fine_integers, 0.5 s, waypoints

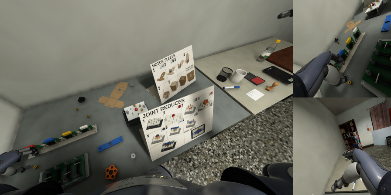R 470 -467 584, 91 -5 -40, 8 -95 31, 96, tips 15 -12 123, 21 106 124, 4 106 125, -13 107 122, -28 104 102. L 230 533 82, 14 -4 -99, -96 23 -15, 36, tips 15 -22 125, 24 -72 125, 6 -72 126, -10 -40 66, -21 -39 60. Base. Camera 126 -4 654, 62 -4 -79, -6 -100 0
47036,-46714,58449,24378,3555,15755,9600,1495,-1203,12306,2111,10566,12424,395,10634,12532,-1255,10670,12162,-2815,10437,10222,22959,53283,8152,-18857,23931,-1795,3563,1468,-2159,12457,2397,-7208,12529,585,-7236,12551,-976,-4023,6589,-2149,-3915,5957,0,0,0

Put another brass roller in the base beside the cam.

47013,-46740,58451,24375,3549,15760,9600,1492,-1200,12307,2112,10562,12425,393,10631,12533,-1256,10666,12164,-2816,10434,10224,21343,55808,5890,-19520,23868,-1029,3570,1482,-2146,12457,2394,-7213,12527,582,-7241,12548,-977,-4025,6603,-2131,-3915,5958,1,1,-2
